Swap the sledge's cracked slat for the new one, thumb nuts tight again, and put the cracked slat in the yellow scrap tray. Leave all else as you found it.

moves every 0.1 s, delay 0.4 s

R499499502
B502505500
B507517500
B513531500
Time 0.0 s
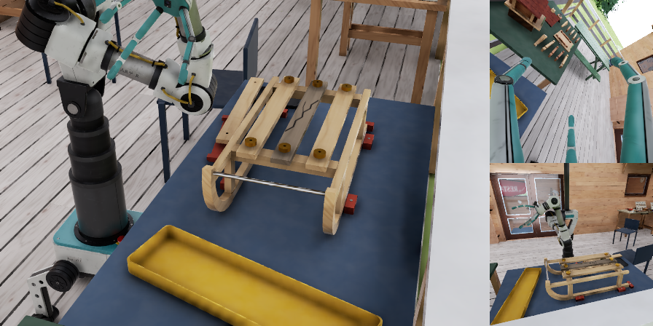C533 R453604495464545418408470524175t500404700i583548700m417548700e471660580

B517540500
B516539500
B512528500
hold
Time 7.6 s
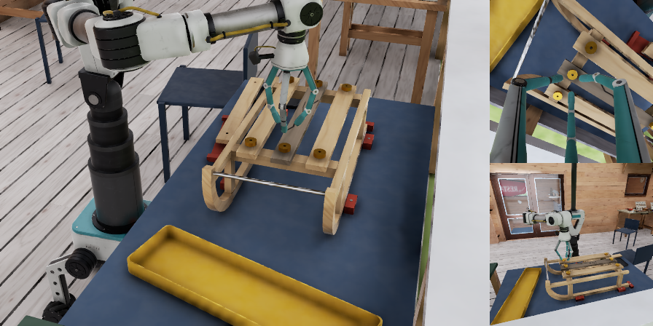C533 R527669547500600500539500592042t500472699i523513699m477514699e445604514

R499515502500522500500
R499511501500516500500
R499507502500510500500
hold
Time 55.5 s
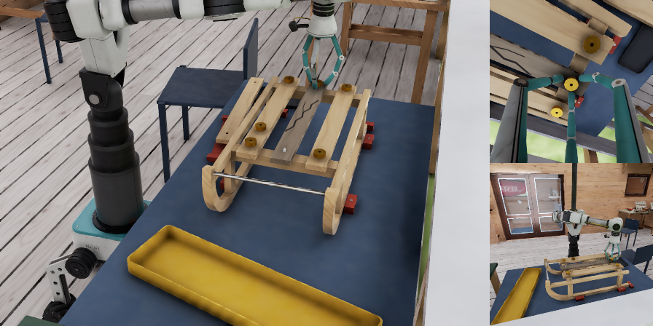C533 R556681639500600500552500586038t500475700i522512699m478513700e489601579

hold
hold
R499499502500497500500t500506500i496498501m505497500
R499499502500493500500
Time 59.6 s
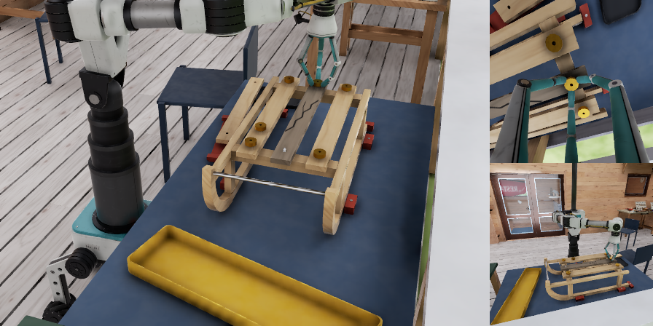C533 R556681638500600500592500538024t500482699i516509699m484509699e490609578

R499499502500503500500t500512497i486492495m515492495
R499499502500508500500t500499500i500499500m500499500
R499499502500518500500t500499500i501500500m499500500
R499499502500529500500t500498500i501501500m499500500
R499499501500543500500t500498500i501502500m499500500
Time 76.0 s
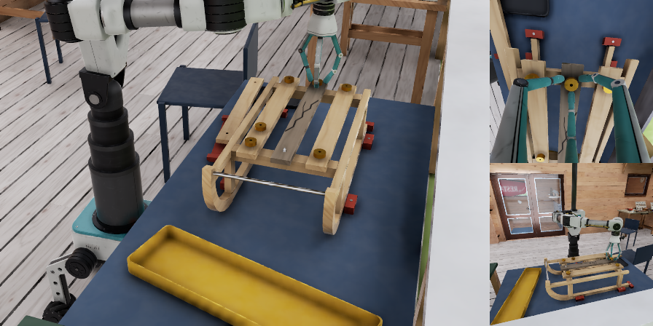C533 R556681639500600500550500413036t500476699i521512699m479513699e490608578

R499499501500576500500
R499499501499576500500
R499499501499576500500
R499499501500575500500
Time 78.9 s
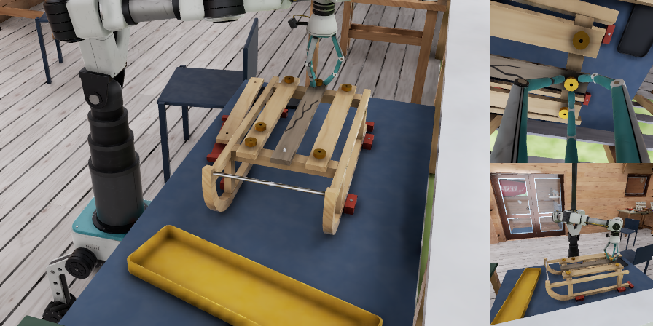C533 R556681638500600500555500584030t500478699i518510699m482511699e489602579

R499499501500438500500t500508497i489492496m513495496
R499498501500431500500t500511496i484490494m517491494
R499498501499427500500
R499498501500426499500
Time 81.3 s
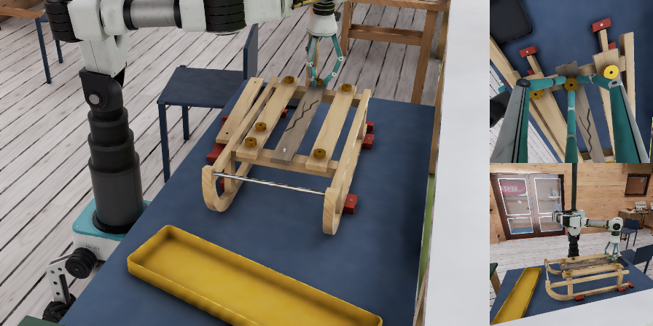C533 R556680638500600500560500420024t500481698i516509699m484509699e490608578

R499498502500435500500
R499498501500454500500i484492494m514492495
hold
hold
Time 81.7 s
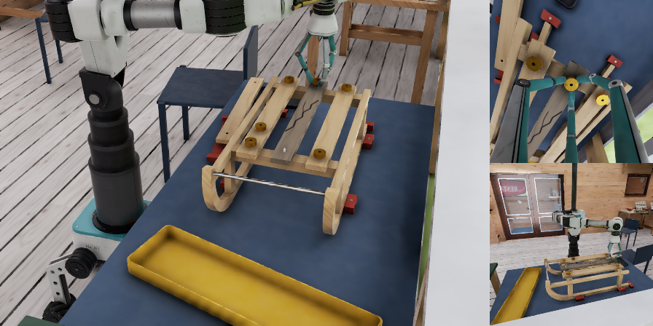C533 R556680638500600500600500490024t500481698i516509699m485509699e490609578

R499499501
hold
hold
R496488500
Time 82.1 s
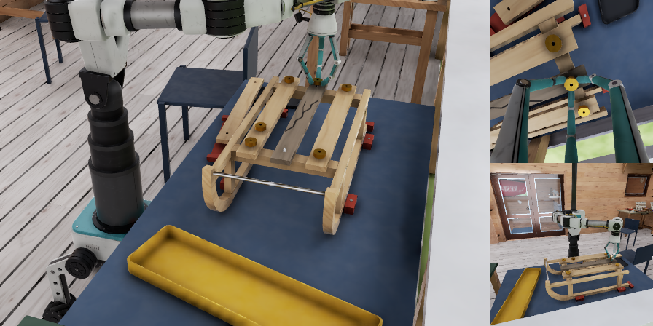C533 R556680639500600500592500539024t500481698i516509699m484508699e490610578

R490479497e497486492
R472477488
R453484478
R439492472
R435499470
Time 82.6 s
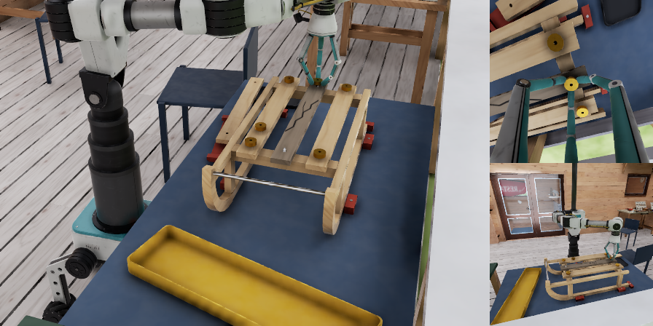C533 R555679638500600500592500539024t500481698i516510699m484508699e490608577

R446508476
R462516484
R480521493
R491520498
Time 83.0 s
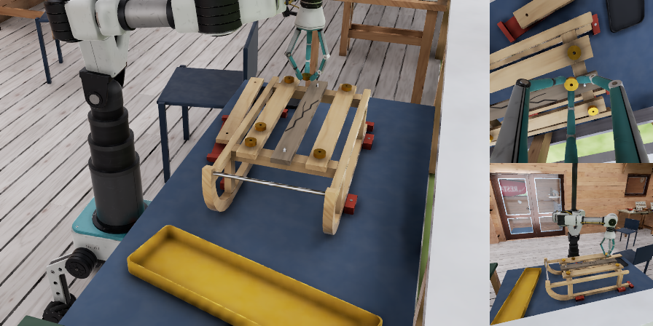C533 R542674632501600500592499539024t500481698i516510699m484508699e484604560

R496514501
hold
hold
hold
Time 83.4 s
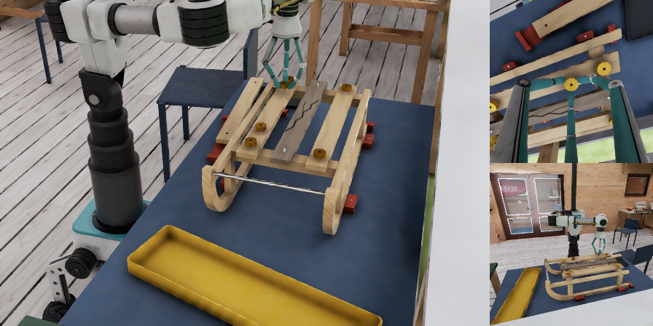C533 R530680626500600500592500539024t500481698i516510699m484508699e480607552

hold
hold
R500499501t500504499i492495498m507496498
R500497501t500501500i500500501m500500501
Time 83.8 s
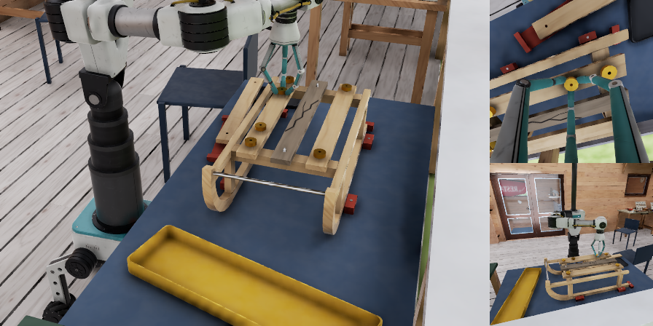C533 R529682626500600500592500539024t500481698i516509699m484508699e481608551

R499489501t500499500i501501500m499501500
R500480499500501500500t500499500i501501500m499501500
R504470490500506500500t500498500i501501499m499501499
R509466477500514500500t500497500i502501500m498501500
R517474459500525500500t500491500i508504500m492505500
R524485444499534500500t500486500i513507500m487508500
R528494435499540500500t500483500i515509500m484509500
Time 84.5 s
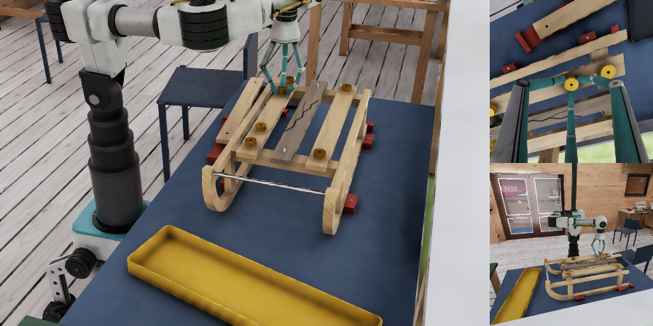C533 R530677625500600500593500538029t500479699i518511699m482510699e480606551

R528501434499541500500t500483500i515509500m485509500
R524513443500536500500i510506500m490506500
R518526457500527500500i506503500
R510532474499517499500e496514491
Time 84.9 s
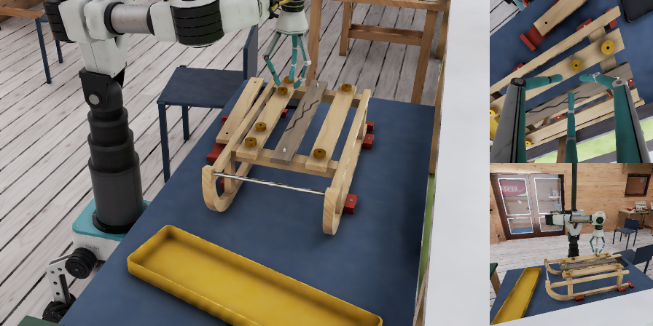C533 R535671612500600500599500512053t500466699i528516699m472516699e476604545

R505531488499508499500e498512495
R501525497
R500519501
R499512501
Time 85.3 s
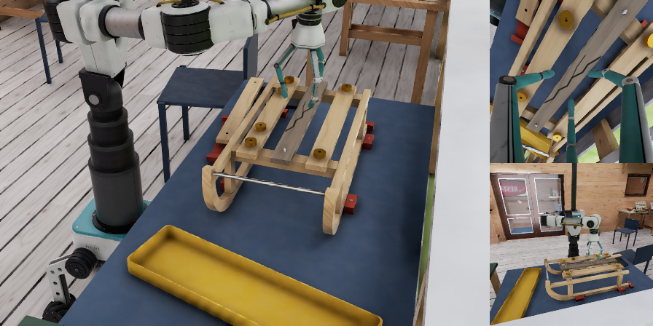C533 R543676594499600501597501474081t500453699i540524699m459523699e473607539

hold
hold
hold
hold
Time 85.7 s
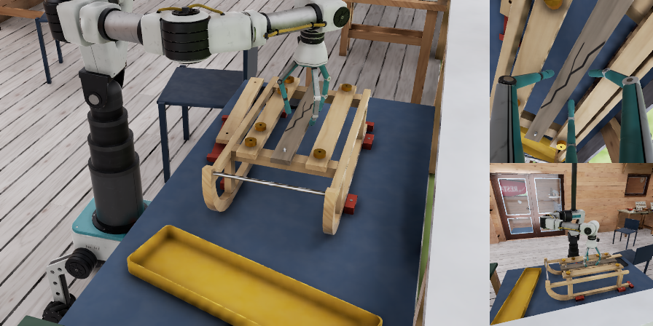C533 R544685592500600500595500470082t500453699i541524699m459523699e473610539

Rt500517501i492495500m508496500
Rt500516501
Rt500517500
Rt500518499i496497500m504497500
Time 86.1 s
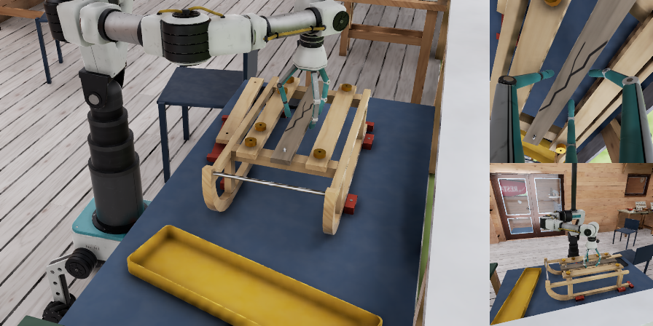C533 R544685592500600500595500470081t500453699i541524699m460523699e473610539

Rt500518499i494495500m505495500
Ri492492500m506492500
Ri491488499m507489500
Ri491486498m508486499
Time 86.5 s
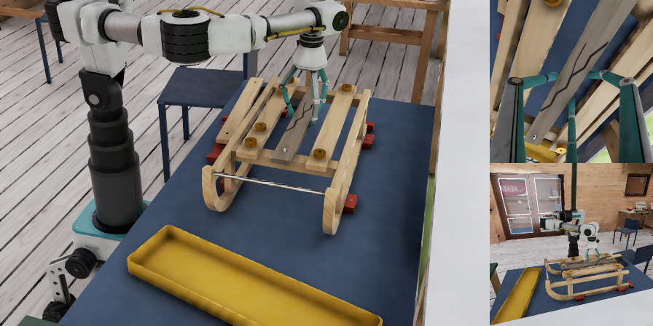C533 R543685593500600500595500470065t500465701i535522700m466522699e473610539

Ri492484497m508485497
hold
hold
hold
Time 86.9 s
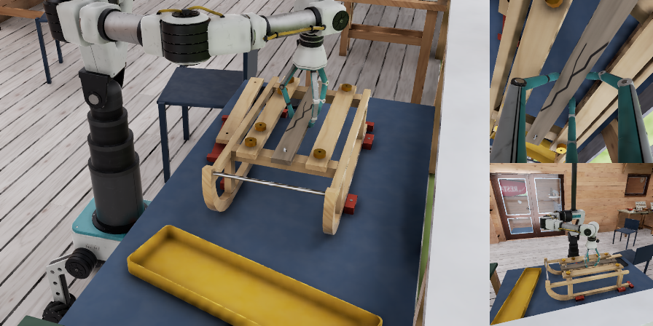C533 R544685592500600500595500470062t500465702i532520700m467520701e473610539

R499497501
R499494501
R499489501
R499484502
R500478502
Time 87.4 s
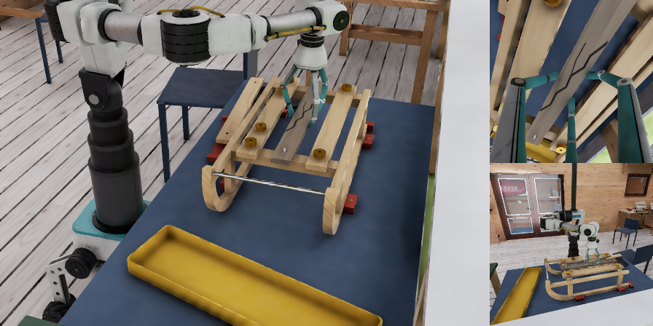C533 R544685592500600500595500470062t500464702i532519700m467519700e473610539

R500475502
R500473501
R499474501
R499480502
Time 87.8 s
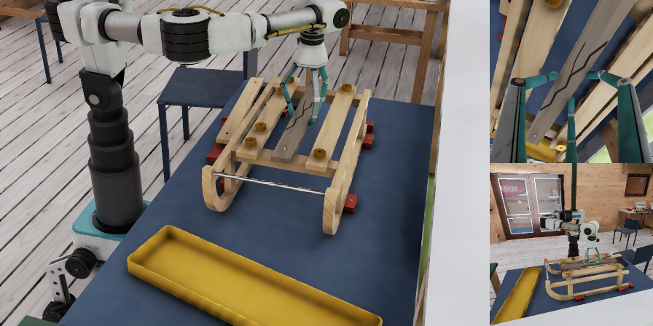C533 R544681592500600500595500470062t500463703i532519700m467519700e472608539

hold
hold
R499498501
hold
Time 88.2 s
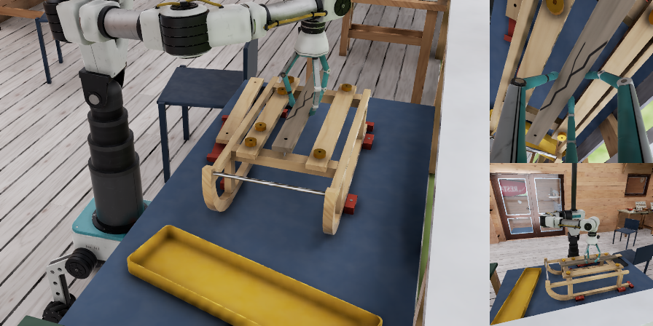C533 R544674592500600500595500470062t500463703i532519700m467519700e472605539

hold
hold
R499488500500501500500
R497478496500503500500
R492472479500509500500
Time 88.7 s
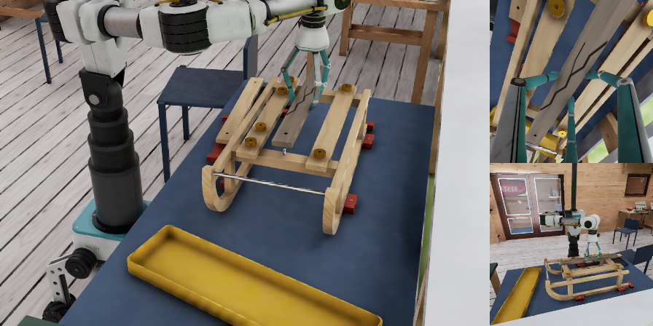C533 R544673592500600500595500470062t500463703i532519700m467519700e472604539

R485476459500517500500
R480484440500525500500
R476491429500529500500
R475495424500532501500e456500459
R474497423500532501500
